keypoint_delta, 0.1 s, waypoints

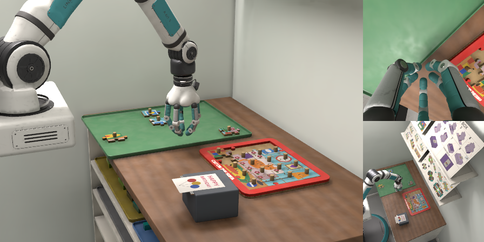R 4 598 1560, 0 100 0, 19 0 -98, 24, tips 0 -20 147, 19 -6 147, 11 16 146, -12 16 146, -19 -6 147. Base. Camera 1423, 0 34 94, 100 0 0

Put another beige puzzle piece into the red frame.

R449500517490499503507500499t500500500i501500500m500500500r499501500l500500500 B500499500
